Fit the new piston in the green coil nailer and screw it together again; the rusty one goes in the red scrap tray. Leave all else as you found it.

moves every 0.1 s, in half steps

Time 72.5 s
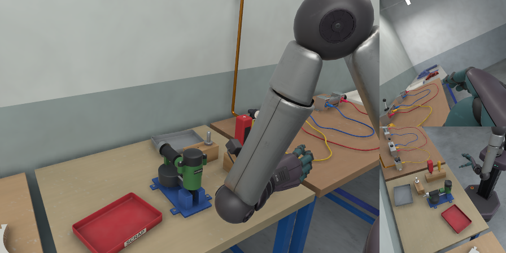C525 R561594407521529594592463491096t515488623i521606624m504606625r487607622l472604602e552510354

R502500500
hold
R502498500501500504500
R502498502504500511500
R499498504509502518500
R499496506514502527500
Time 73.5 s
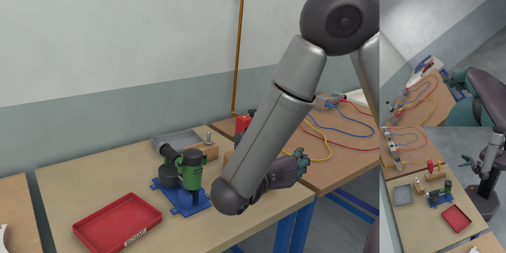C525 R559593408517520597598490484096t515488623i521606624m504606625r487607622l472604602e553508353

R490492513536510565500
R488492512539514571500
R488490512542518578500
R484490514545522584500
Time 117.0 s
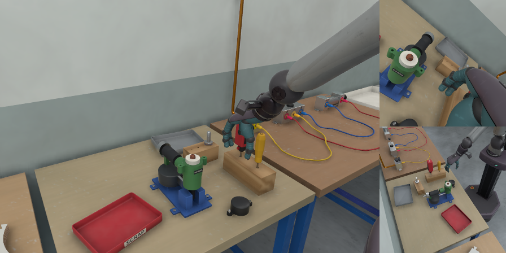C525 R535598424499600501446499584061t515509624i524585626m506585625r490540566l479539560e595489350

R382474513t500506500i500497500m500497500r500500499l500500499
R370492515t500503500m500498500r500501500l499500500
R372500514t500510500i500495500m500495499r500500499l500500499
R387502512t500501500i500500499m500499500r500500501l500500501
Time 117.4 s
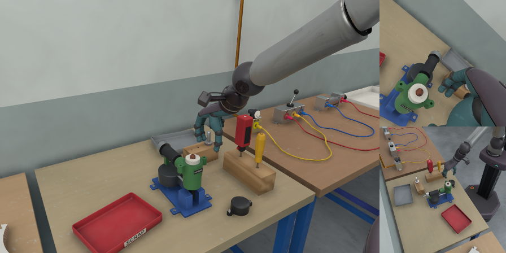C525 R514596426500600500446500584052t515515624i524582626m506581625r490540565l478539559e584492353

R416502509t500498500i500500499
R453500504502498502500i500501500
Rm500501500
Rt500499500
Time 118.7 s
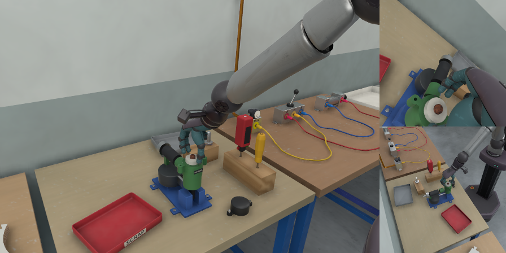C525 R505607428499600501446499584052t515514624i524581625m506581625r490540566l478539560e570498357

Rt500499500i500499500m500499500l501500500
hold
Rt500504500i500495500m500495500
Rt500504500
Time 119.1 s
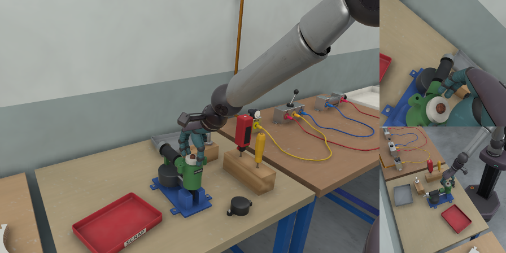C525 R505609428499600501446499584049t515515624i524579625m506579625r490540566l479539559e569499357

Rt500504500i500495500m500495500
Rt500504500i500495500m500495500
Ri500495500
Rt500501500i500499500m500499500
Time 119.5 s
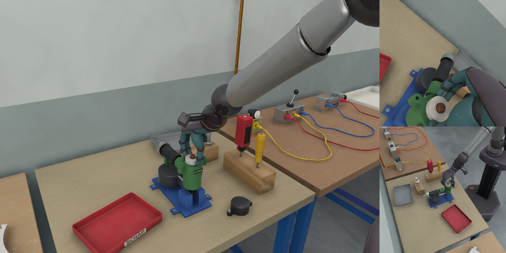C525 R505609428499600501446499584038t515519625i523572625m506572625r490540566l479539559e569499357

Rt500504499i500499499m500499499l500500499
Rt500509498i500498499m500497499r500500497l500500497
Rt500508498m500498499
Rt500505499i500499500r500500497
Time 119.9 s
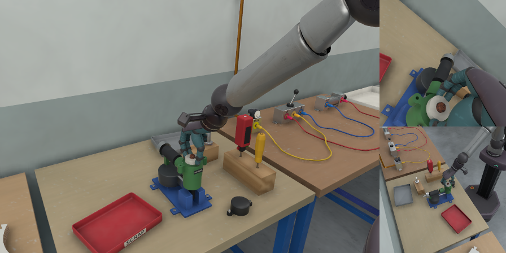C525 R505609428499600501446499584036t515521624i524572625m506571625r490540564l479539558e569499357

Rt501505499i500498500m500498499r500500497l501501498
Rt501507499i499497500m500497499l501501498
Rr500500497l501501498
Rt500510499i499495499m500495499r500500497l500500498
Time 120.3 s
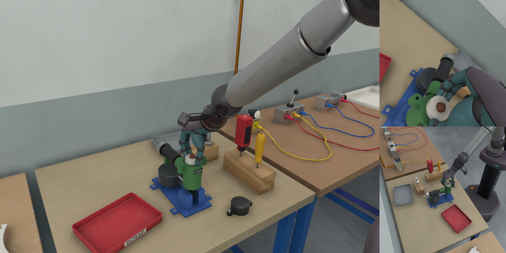C525 R505609428499600501446499584035t515521624i523571625m506571625r490540561l479540555e569499357

Ri500495499l500500498
R502486500t500511498m500495499r500501498l500500498
R502464500t501511498i500495499m500495499r500501498l500501498
R508444491
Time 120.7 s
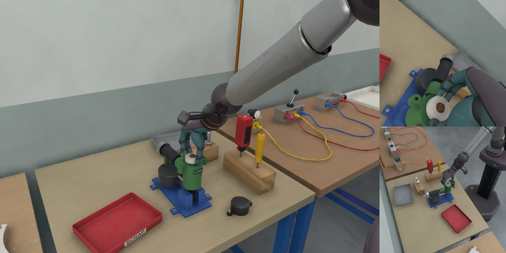C525 R505607428499600501446499584035t515521624i524571625m506571625r490541558l479540552e570498357

R518438479t501512498i499494499m500494499r499501499
R534448451l500501499
R553468422t501511498r499501499
R564496405i499495499r500502499
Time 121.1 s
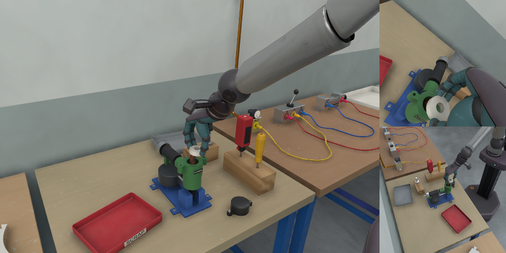C525 R510598421499600501446499584034t515521624i524571625m506571625r490542556l478542551e578493350

R562528405t501510498m500495498
R553566423t501509498
R537602445t501508499i500496500
R524624465t501509499m500496499
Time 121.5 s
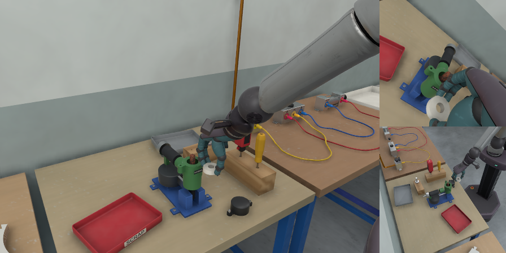C525 R518606408499600501446499584035t515521624i524571625m506571625r490543556l478542551e578492341

R513636482t501511498i500495499m500495499
R507640493t500510498m500496499e348592477
R506642499t500508499i499497499m500497499
R506634499t500506499l500500501
